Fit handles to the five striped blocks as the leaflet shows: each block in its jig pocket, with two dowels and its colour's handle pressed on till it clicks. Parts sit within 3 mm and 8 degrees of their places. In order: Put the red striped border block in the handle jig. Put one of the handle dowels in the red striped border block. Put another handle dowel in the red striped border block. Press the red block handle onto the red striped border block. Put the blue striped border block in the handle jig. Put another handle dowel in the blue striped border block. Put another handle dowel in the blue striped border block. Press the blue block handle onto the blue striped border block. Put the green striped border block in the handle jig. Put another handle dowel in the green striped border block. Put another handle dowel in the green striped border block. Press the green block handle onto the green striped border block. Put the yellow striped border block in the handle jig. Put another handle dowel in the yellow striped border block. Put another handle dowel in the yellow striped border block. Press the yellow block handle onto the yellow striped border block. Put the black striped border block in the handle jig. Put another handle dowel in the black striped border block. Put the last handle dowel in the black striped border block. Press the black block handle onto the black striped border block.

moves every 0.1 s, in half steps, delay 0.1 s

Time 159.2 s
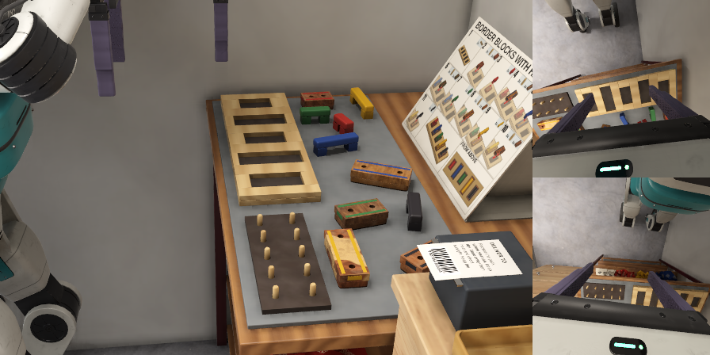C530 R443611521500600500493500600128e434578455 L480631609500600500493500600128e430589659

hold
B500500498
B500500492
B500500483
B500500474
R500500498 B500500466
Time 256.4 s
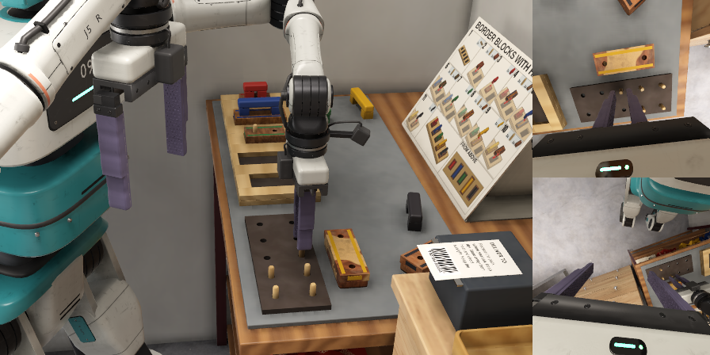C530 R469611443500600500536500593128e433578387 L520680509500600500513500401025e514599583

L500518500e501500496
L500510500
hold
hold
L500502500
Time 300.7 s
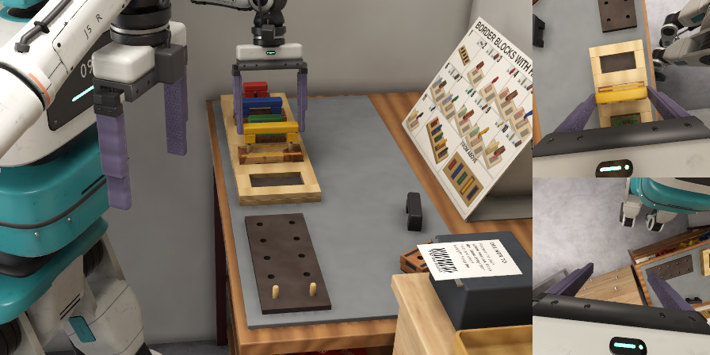C530 R469611443500600500536500593128e433578387 L506669590504596472401500487115e436605641

L500512500
L500514500
L500514500
L500514500
L500516500
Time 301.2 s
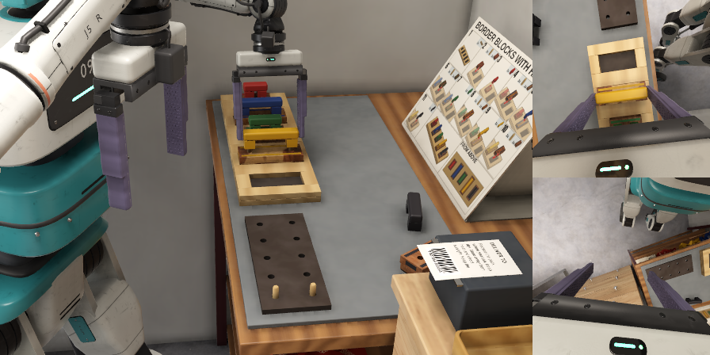C530 R469611443500600500536500593128e433578387 L506673590504596472401500487115e436605641

L500516500
L500512500
L500510500
L500510500
L500512500
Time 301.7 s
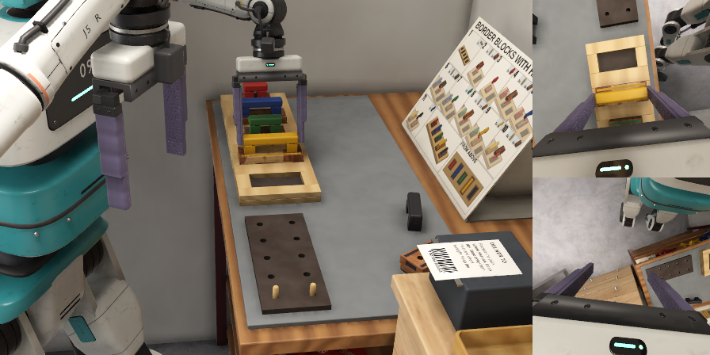C530 R469611443500600500536500593128e433578387 L506675590504596472401500487115e436604641

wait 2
L500506500
L500502500502500500515
L500502500502500500510
hold
L500500500500500500500
L500496500
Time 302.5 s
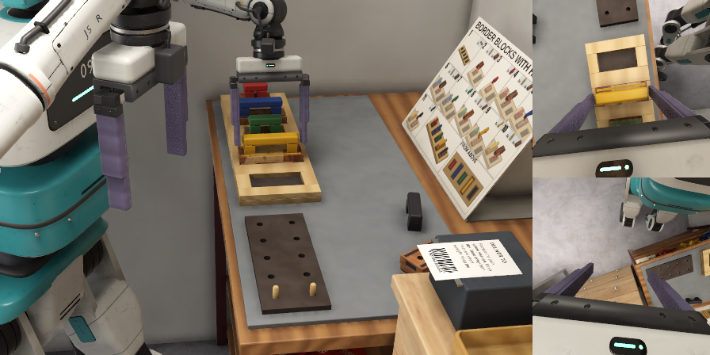C530 R469611443500600500536500593128e433578387 L506675590504596473401500487125e436604641

L500484502e496506501
L500472500e498510499
L500466498
L503470495500502500460
L514484482502506501460
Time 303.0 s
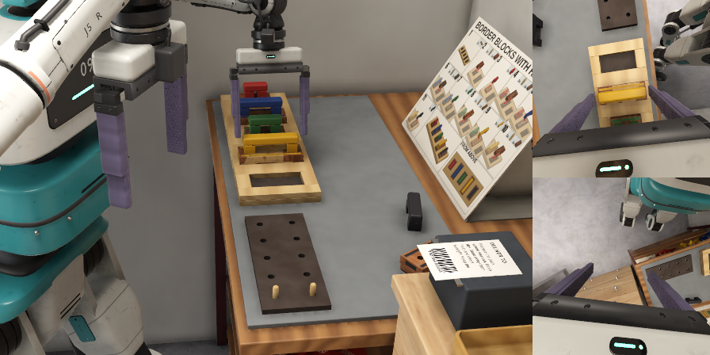C530 R469611443500600500536500593128e433578387 L506670590504596473401500487125e436605641

L530494464504512501460
L549500442506522500500
L565500422506528499460
L572500410508532498466
L575502405508534498500
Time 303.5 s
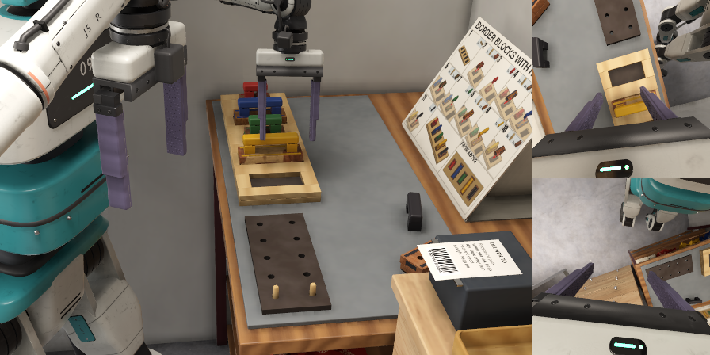C530 R469611443500600500536500593128e433578387 L517668578499597477400500503085e457603639

L579500404508534498500
L579500404510534498500
L579500404509534496500
L581500403507534494500
L581500405507536494500
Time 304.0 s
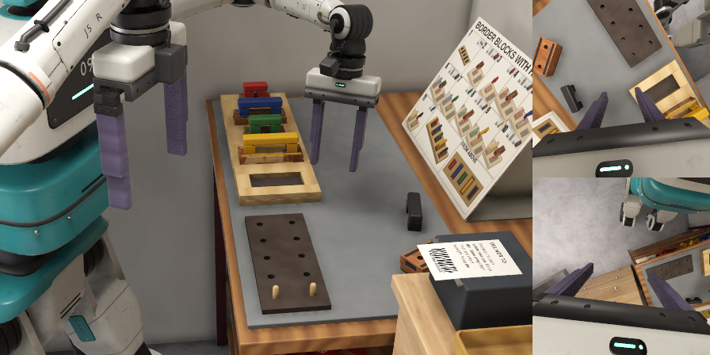C530 R469611443500600500536500593128e433578387 L538668551494599487406499535064e494600618

L581500405508536492500
L581500405508534492500e560488378
L584500407506534492500
L584504409506534490500
L577514413506532490500
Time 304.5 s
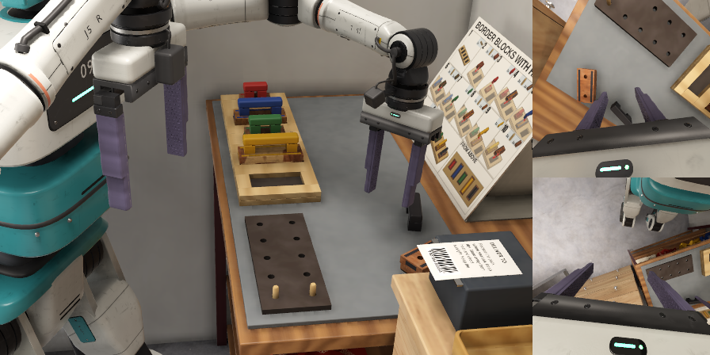C530 R469611443500600500536500593128e433578387 L560668525495600496423499564064e514598584

L563528431504526493500
L547540451502518493500
L531538474502510493500
L515528492501504496500
L507514502
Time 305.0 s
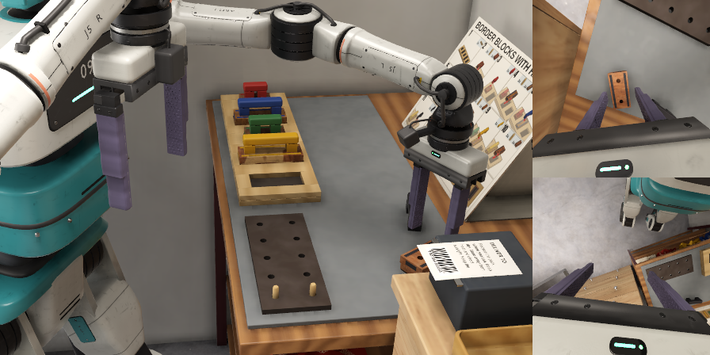C530 R469611443500600500536500593128e433578387 L574676507499600500439499579064e516603553

L505504503500500498500
hold
hold
hold
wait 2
L500516500
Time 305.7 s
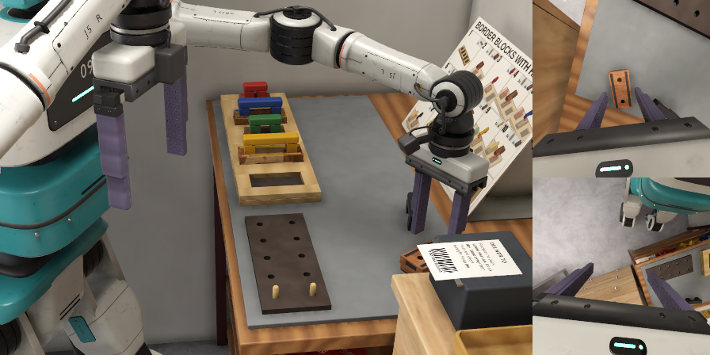C530 R469611443500600500536500593128e433578387 L575677507500600500439500579064e516604553

L500532500
L500536500
L500530500500500500476
L500520500
L500510500
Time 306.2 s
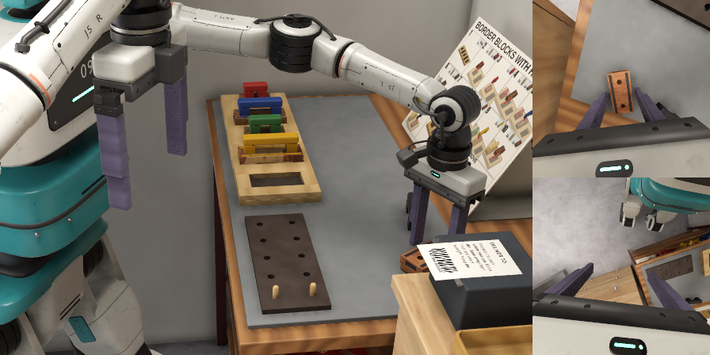C530 R469611443500600500536500593128e433578387 L575684507500600500439500579064e516608552

hold
L500504500
hold
hold
L495490503500502500500
L488472511500504500500
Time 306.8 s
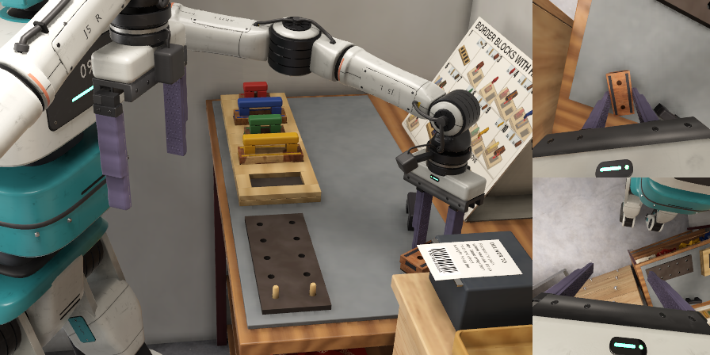C530 R469611443500600500536500593128e433578387 L575685507500600500439500579049e515608551

L474444527500506500500
L451430543500510500500
L433442562498516500500
L418462576499518502500
L411482582501518504500
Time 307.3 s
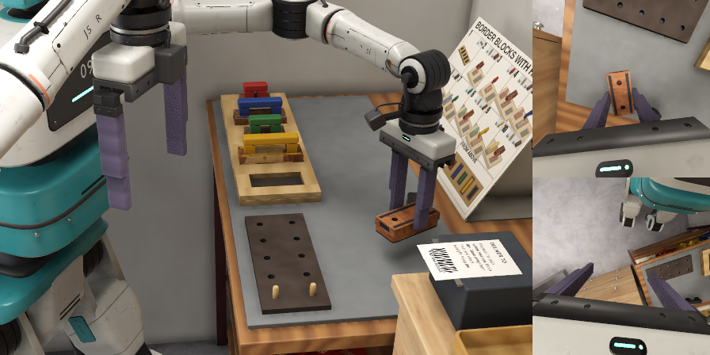C530 R469611443500600500536500593128e433578387 L563672519501600500448501585049e516600574

L409494583501520504500
L407498583501522504500
L408498585500522502500e445498600
L408500585500520502500e436498597
L408502585501520504500e428500590
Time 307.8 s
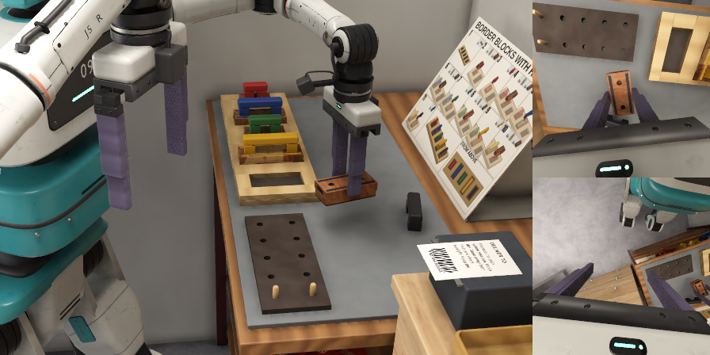C530 R469611443500600500536500593128e433578387 L538670542501600499465501594049e504599606

L408502585503520503500
L410504585502520501500
L420516576500518502500
L433530562501516504500
L457532542502512501500
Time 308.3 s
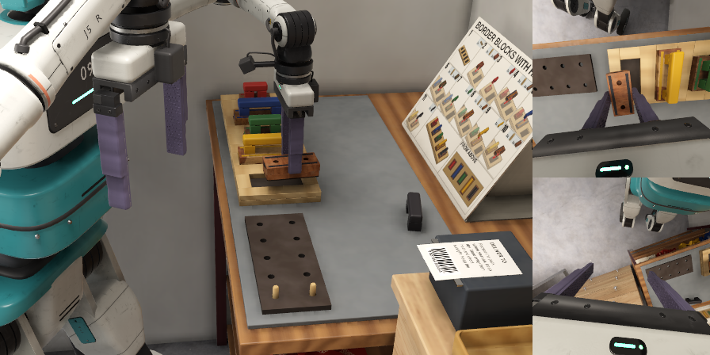C530 R469611443500600500536500593128e433579387 L514673563501600499483501598049e481602629

L477524522
L488512511500502502500
hold
L500500500
hold
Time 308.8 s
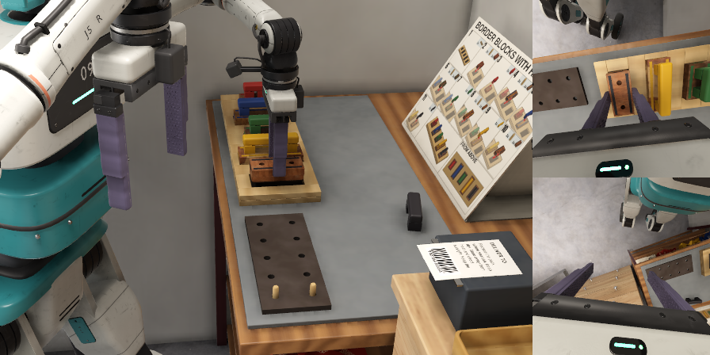C530 R469611443500600500536500593128e433579387 L509677568500600500487500599049e473603633

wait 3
L500504502
L502508501
L502510501
L500512502
L498512500
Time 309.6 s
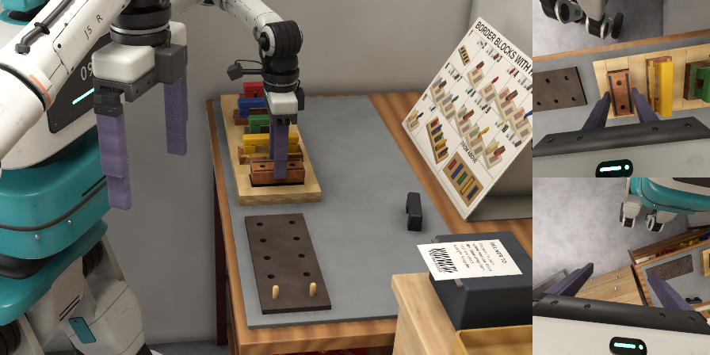C530 R469611443500600500536500593128e433579387 L510679568500600500487500599049e473603633

L500512500
L500512500
L500510500
L500506500
hold
